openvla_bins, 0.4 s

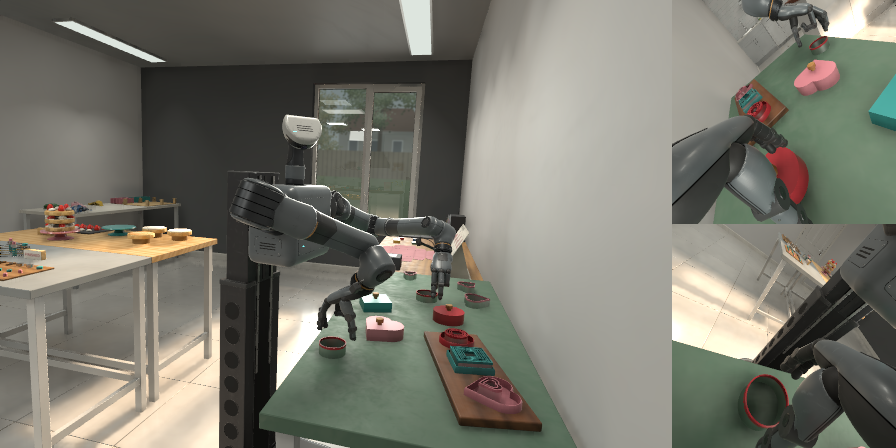R 3 283 1054, -5 99 13, -78 -12 61, 85, tips 16 -4 124, 28 98 125, 6 98 124, -13 40 66. L 355 235 1388, -3 99 12, 21 -11 97, 93, tips 17 9 123, 28 -98 126, 6 -102 125, -13 -40 66. Base. Camera 481, 5 -99 -13

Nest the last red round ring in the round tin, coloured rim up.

120 130 128 128 127 128 226 128 128 128 128 128 128 128 128 128 128 128 128 128 128 128 128 128 128 248 128 128 128 128 128 128 128 128 128 128 128 128 128 128 128
